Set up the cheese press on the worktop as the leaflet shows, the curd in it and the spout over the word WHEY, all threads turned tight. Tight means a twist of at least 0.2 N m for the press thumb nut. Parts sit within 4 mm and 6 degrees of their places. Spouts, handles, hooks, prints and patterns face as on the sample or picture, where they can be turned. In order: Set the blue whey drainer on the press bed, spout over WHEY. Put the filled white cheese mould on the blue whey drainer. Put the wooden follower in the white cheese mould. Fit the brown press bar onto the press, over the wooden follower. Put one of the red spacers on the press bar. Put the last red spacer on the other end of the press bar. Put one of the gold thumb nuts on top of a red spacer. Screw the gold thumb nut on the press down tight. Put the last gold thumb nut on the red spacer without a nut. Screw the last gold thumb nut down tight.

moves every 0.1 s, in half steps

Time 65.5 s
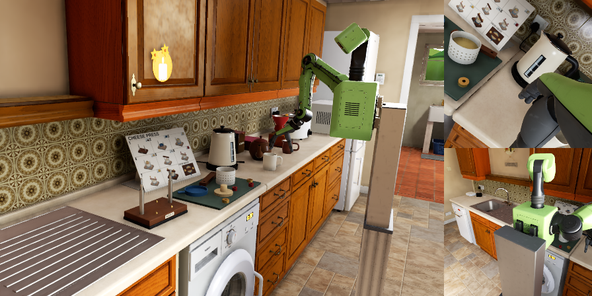C513 R581604732500600500409500541096t515488623i521606624m504606625r487607622e617490750

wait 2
Ri501500500r500489501
Ri502500500m501500500r500458494
Ri502500500m502500500r502437467
Rm502500500r503450448
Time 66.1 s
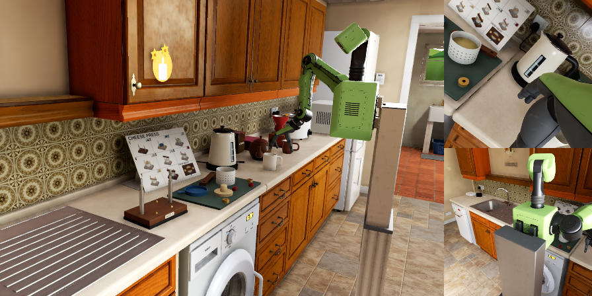C513 R581604732500600499409500541096t515488623i523605624m505606625r488562613e617490750

Rr502479458
Rr501496480
Rr500499493
Rt500501500i500498501m500499500r500500495
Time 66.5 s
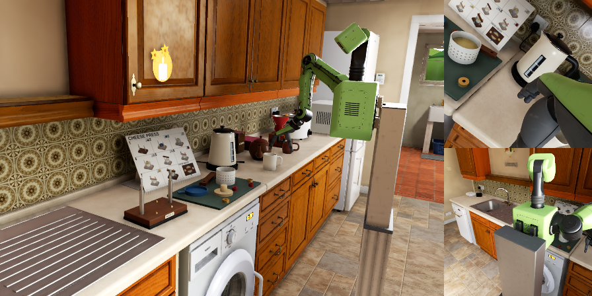C513 R581604732500600500409500541096t515488623i523606624m506606625r490539570e617490750

R500490511498506506500t500509501i500488501m500491500r500501496
R502478530494516517500t500511501i500486501m500488500
R505470544491524524500t500514501i501489500m500488500
R509468550492526527500t500512500i501490500m500488500
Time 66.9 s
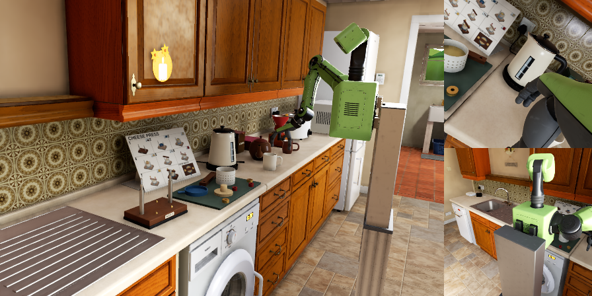C513 R581601737490599496414493550079t515499624i523591626m506595625r490540566e632493757

R508468548494528528500t500513500i500489500m500488500
R504468542496528528500t500513500i500489500m500488500
R500468540496528528500t500512500i500489500m500488500
R500470540496526528500t500510500i500488500m500488500
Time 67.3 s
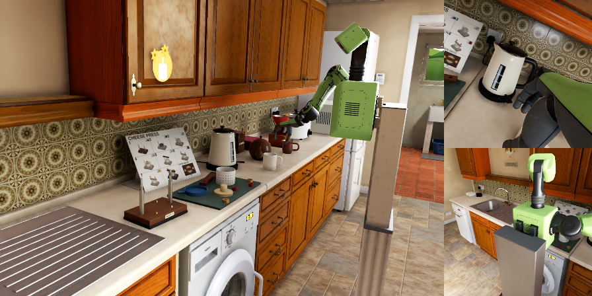C513 R581594746469595497429478567049t515515624i524578626m506580625r490540566e659506764

R502472541497526526500t500509500i500487500m500488500
R502472541497528526500t500509500i500494500m500493500
R498472540497528526500t500504500i500496500m500495500
R494472538497528526500t500503500m500496500
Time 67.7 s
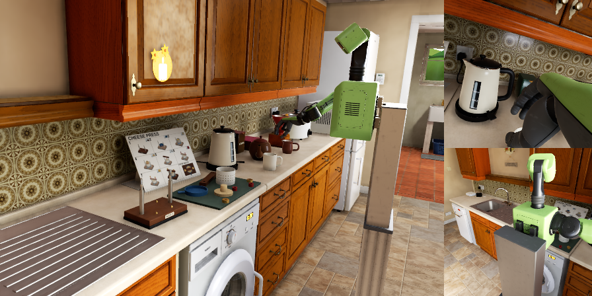C513 R581588755451587503448468579028t515525625i524567626m506568625r490540566e679525763

R494472538497530526500t500502499i500497499m500498499
R493472538497532526500t501511497i499493498m500495498r500500498
R490474539495532524500t500503499i500498499m500498499r500500499
R485472539494532521500t500508498i499497499m500496499r500500498
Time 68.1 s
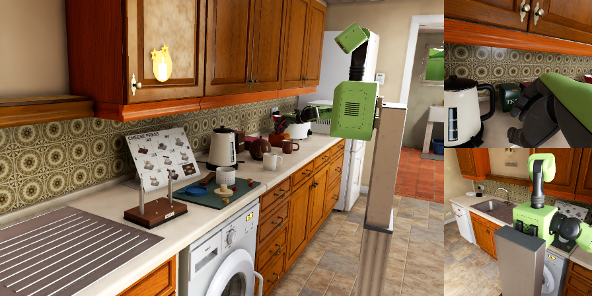C513 R579582762439578512471463588017t516531623i523562624m506564624r490540565e687552756

R480470537493532519500t501511497i499495499m500494498r500500497
R477470534491530518500i499495499
R482476525491522512500t499492503i501505502m500505502r500500503
R493486514r500500504
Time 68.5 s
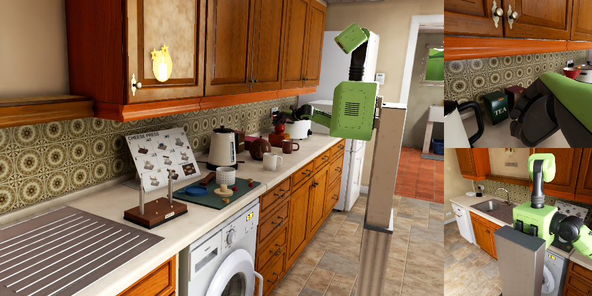C513 R575576771433570522496467594005t516539621i523559624m506560623r490540563e679574748

R500494504499504502500i501506501m500506502
hold
hold
hold
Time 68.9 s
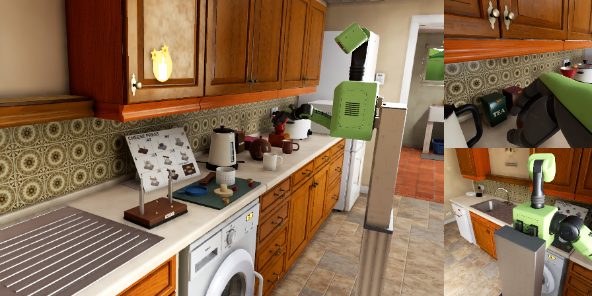C513 R575576771432570523498467594022t515529625i524565625m506565625r490540566e678575748

B500500501
B500500505
R500500500 B500500510
B500500515
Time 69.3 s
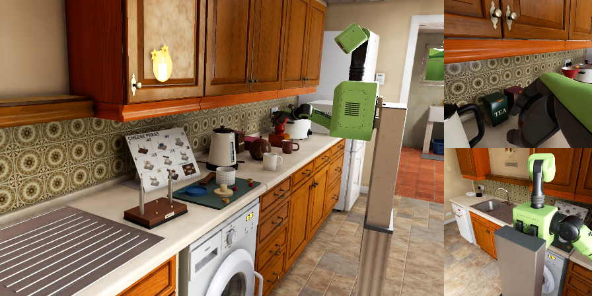C513 R574576771432570522497467594022t515528625i524565625m506566625r490540566e677575749

B500500520
B500500525
R498500499 B500500530
B500500535
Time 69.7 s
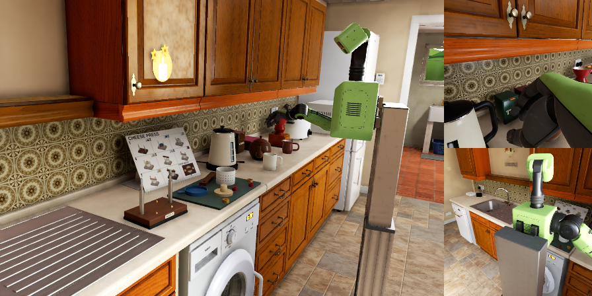C513 R564576765431570518491467594022t515528625i524565625m506566625r490540566e669575750

R499500497 B500500539
B500500543
B500500547
R498500499 B500500552
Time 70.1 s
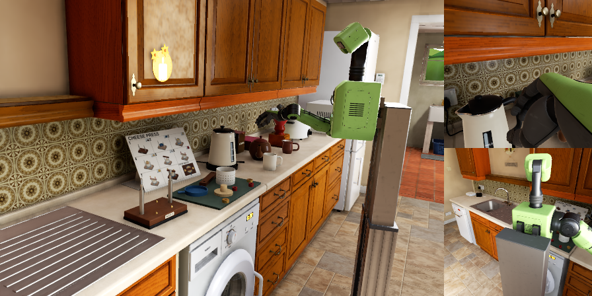C513 R551576755429570510481467592022t515528625i524565625m506566625r490540566e654575751

B500500556
B500500560
B500500563
B500500567
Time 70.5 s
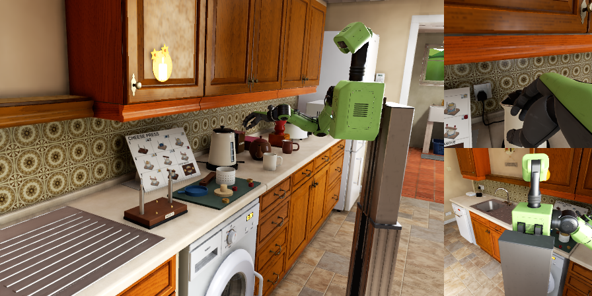C513 R530576734429570497463467587022t515528625i524565625m506566625r490540566e634575750

R499500497 B500500570
R499500497500498500500 B500500573
B500500576
B500500578
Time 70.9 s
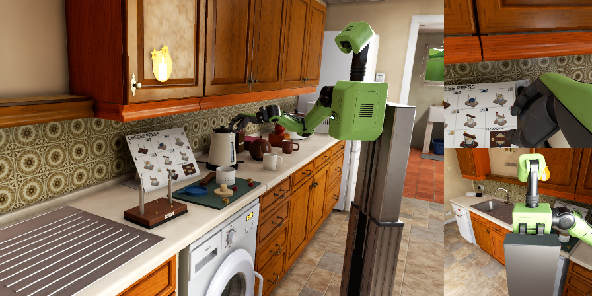C513 R512576706431570481445467577022t515528625i524565625m506566625r490540566e611575743

R501498498500500500500 B500500581
B500500583
B500500585
B500500587
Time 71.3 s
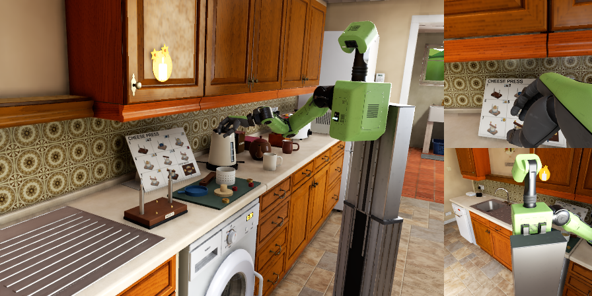C513 R500576670438570465429467562022t515528625i524565625m506566625r490540566e586576730

B500500588
B500500589
B500500590
B500500591
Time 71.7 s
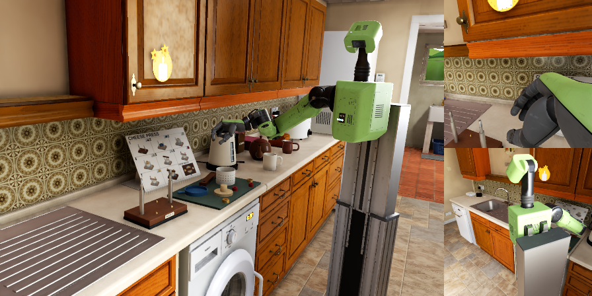C513 R496576630449570450415467541022t515528625i524565625m506566625r490540566e564576711

B500500591
B500500591
B500500590
B500500589
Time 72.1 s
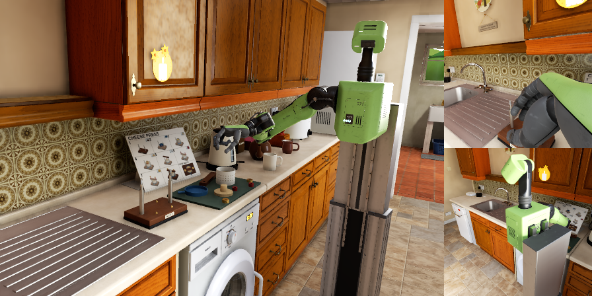C513 R503576590463570439407467518022t515528625i524565625m506566625r490540566e548576685

B500500589
B500500588
B500500585
B500500584
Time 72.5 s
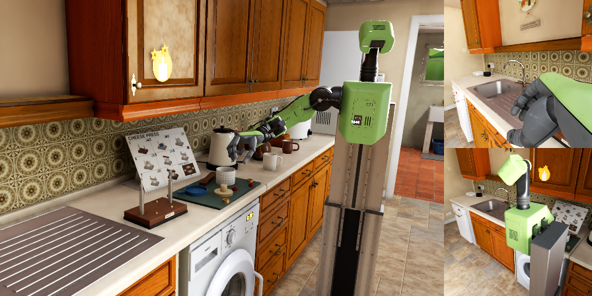C513 R520576554480570431406467494022t515528625i524565625m506566625r490540566e539576657

B500500582
B500500579
B500500577
B500500575
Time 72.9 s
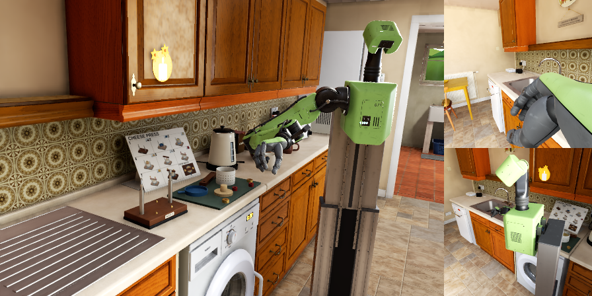C513 R543576525497570429410467472022t515528625i524565625m506566625r490540566e537576631

B500500572
B500500568
B500500565
R499500502 B500500561
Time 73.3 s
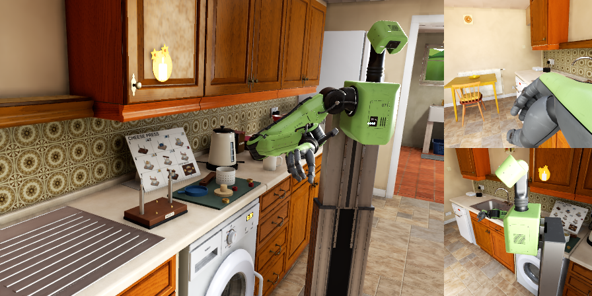C513 R564576508509570429416467456022t515528625i524565625m506566625r490540566e540576608

B500500558
B500500553
B500500549
B500500544
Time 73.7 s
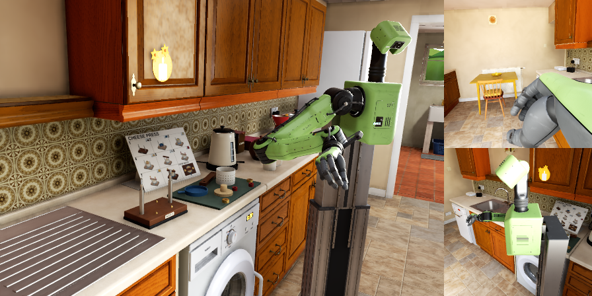C513 R589576494522570432426467442022t515528625i524565625m506566625r490540566e546575591

B500500541
B500500536
B500500531
R499500502 B500500526
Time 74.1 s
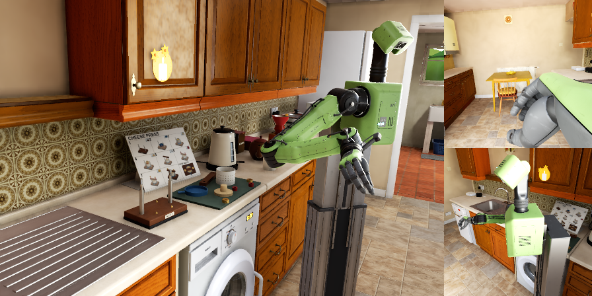C513 R605576488529570435433467434022t515528625i524565625m506566625r490540566e552575579

B500500522
B500500517
R497500501 B500500512
B500500507
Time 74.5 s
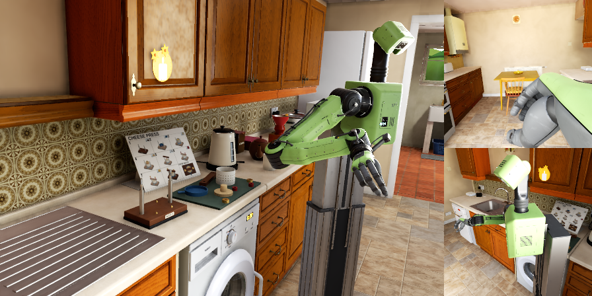C513 R612576486533570436436467431022t515528625i524565625m506566625r490540566e554574574

B501500501
R500498500 B503500495
B506500489
B511500482
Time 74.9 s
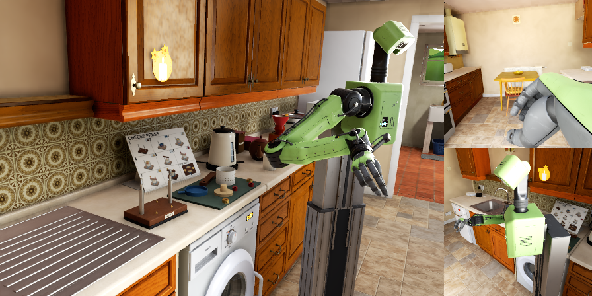C513 R611576486532570436435467431022t515528625i524565625m506566625r490540566e554574574

B515500476
B519500469
R499502497500502500500 B522499464
B526499457
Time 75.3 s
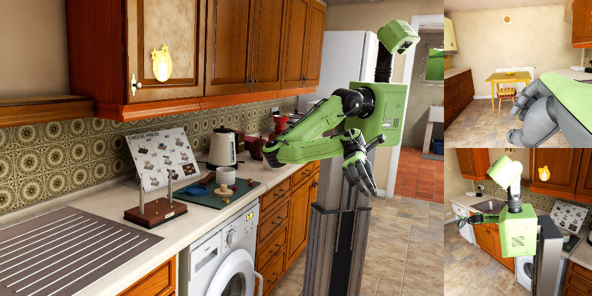C513 R601576482526570434430467437022t515528625i524565625m506566625r490540566e551574575

B530499453
R500500500500500500500 B534498448
B536498442
B539498438
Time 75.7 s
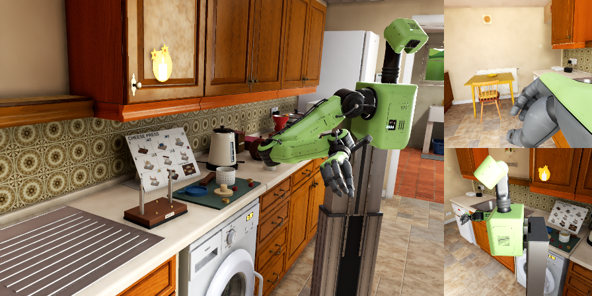C513 R582576479516570430421467449022t515528625i524565625m506566625r490540566e547574578

B542497435
B545497429
R498500499 B547497426
B549496423
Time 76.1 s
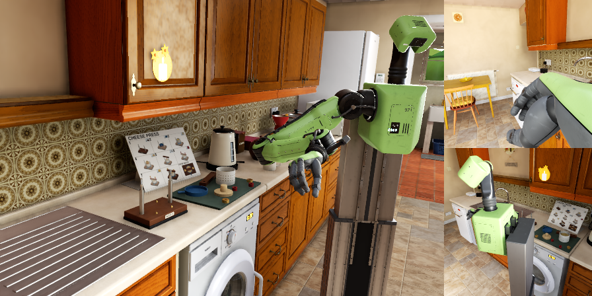C513 R557576478501570428412467466022t515528625i524565625m506566625r490540566e543573583

B551496419
B552496418
B553496418
B554495414
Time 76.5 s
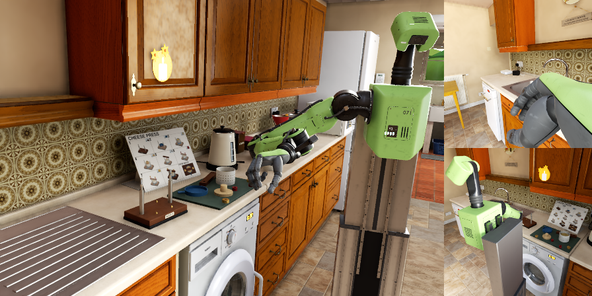C513 R527576484484570430406467488022t515528625i524565625m506566625r490540566e539573590

R499500502 B556495412
B556495413
B556495414
B555495413
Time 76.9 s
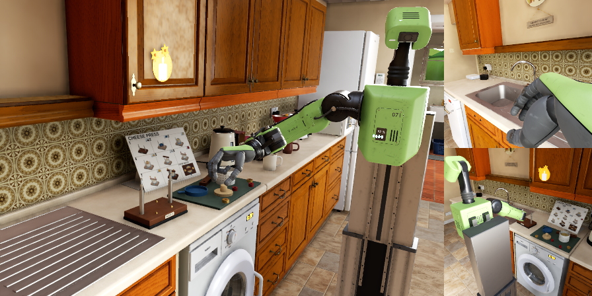C513 R498576499467570437406467513022t515528625i524565625m506566625r490540566e536573598

B555495414
B553495417
B553495418
B551496421
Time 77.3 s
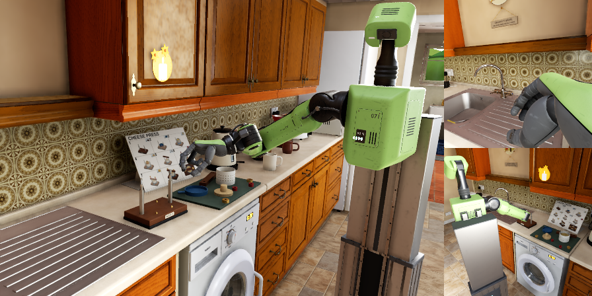C513 R474576520452570447413467536022t515528625i524565625m506566625r490540566e536573606

B550496424
B547496425
B546496427
B543496433
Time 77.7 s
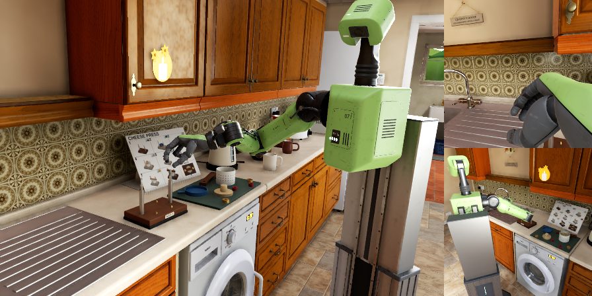C513 R458576543441570459423467555022t515528625i524565625m506566625r490540566e538573613

B540497438
B537497443
R501498498 B535497448
B531498454
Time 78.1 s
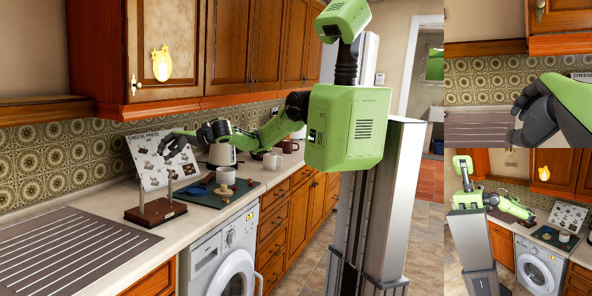C513 R449576564435570471434467568022t515528625i524565625m506566625r490540566e540573618

B527498461
B524498466
B520499472
B516499479
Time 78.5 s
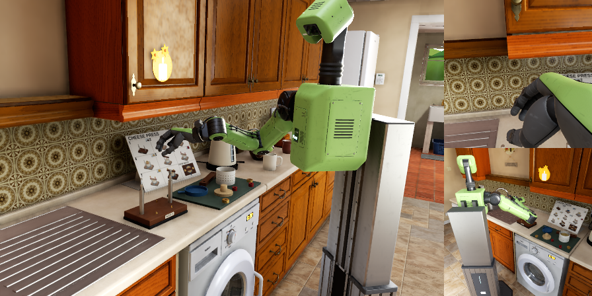C513 R445576577432570478442467575022t515528625i524565625m506566625r490540566e542574620

R501500498 B512499483
R501498496 B509499488
R501498498 B505499493
hold
